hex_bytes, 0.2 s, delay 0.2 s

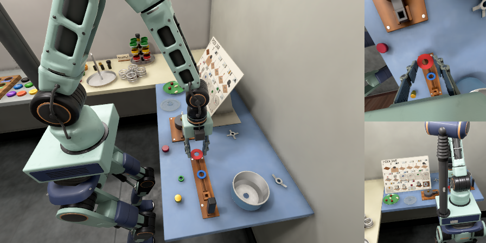R 29 572 406, 0 100 0, 99 0 14, 50. Base. Camera 1435, -4 70 71, 100 5 0

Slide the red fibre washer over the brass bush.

A217B37227F9810802AA5800800800
